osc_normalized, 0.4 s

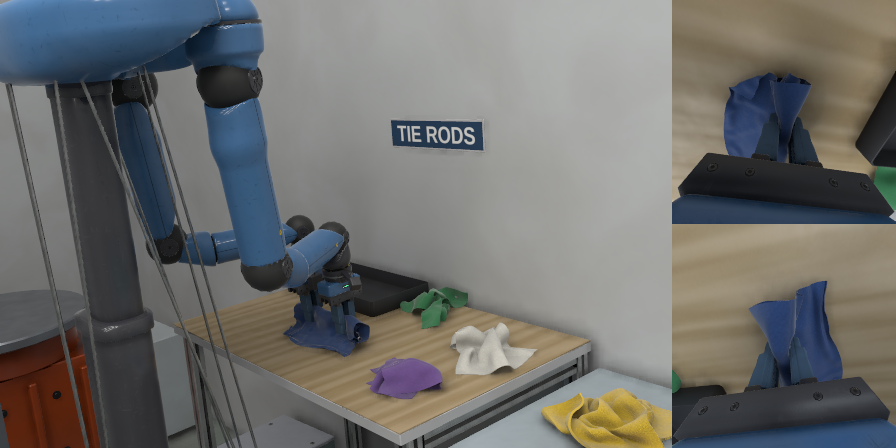R 421 -31 902, 6 1 -100, -100 1 -6, 20. L 424 101 902, 7 0 -100, 100 -1 7, 18. Base. Camera -632 -1452 1544, 58 78 -22, 79 -61 -9

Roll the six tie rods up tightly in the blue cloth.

[0.011, -0.001, 0.001, -0.002, 0.081, 0.000, 0.66, 0.005, -0.001, -0.003, -0.002, 0.084, 0.007, 0.66, 0.000, 0.000, 0.000]
